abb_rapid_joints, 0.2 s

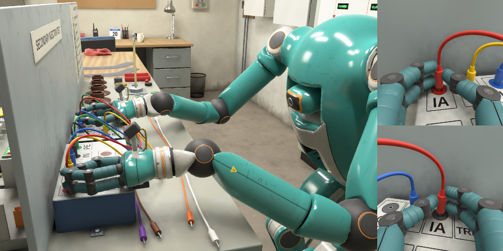R joints 59 28 -19 95 -14 -41 129, 745 -143 875, 99 12 -10, 13 -99 11, 4, tips 0 -9 144, 12 12 146, -12 12 146. L joints 54 37 -10 99 0 -37 124, 741 239 898, 99 -10 -9, -11 -99 -7, 4, tips 0 10 145, 12 -11 146, -12 -12 147. Torso joints 365. Base. Camera 667 805 1189, -22 -91 -34, -97 23 1
T_ROB_R: MoveAbsJ [58.7,27.8,-18.9,95.0,-14.3,-40.8,129.2], vmax, fine, tool0;
T_ROB_R: g_MoveTo 4.1;
T_ROB_R: Set_thumb [0.0,-9.4,143.8];
T_ROB_R: Set_index [11.5,11.9,146.1];
T_ROB_R: Set_middle [-11.5,11.6,146.0];
T_ROB_L: MoveAbsJ [53.8,36.8,-10.3,98.8,-0.4,-37.5,123.5], vmax, fine, tool0;
T_ROB_L: g_MoveTo 3.8;
T_ROB_L: Set_thumb [0.0,9.6,144.6];
T_ROB_L: Set_index [11.5,-10.6,146.3];
T_ROB_L: Set_middle [-11.5,-11.9,146.6];
Set_torso [364.5];
Set_base [0.0,0.0,0.0];

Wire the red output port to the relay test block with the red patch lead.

T_ROB_R: MoveAbsJ [58.9,28.2,-18.8,95.5,-13.5,-41.6,128.8], vmax, fine, tool0;
T_ROB_R: g_MoveTo 0.0;
T_ROB_R: Set_thumb [0.0,19.2,125.0];
T_ROB_R: Set_index [11.5,-14.0,133.2];
T_ROB_R: Set_middle [-11.5,-13.3,133.0];
T_ROB_L: MoveAbsJ [53.8,36.8,-10.4,98.7,-0.3,-37.6,123.5], vmax, fine, tool0;
T_ROB_L: g_MoveTo 0.0;
T_ROB_L: Set_thumb [0.0,-21.4,124.2];
T_ROB_L: Set_index [11.5,15.2,133.1];
T_ROB_L: Set_middle [-11.5,15.5,132.7];
Set_base [0.0,0.1,0.0];
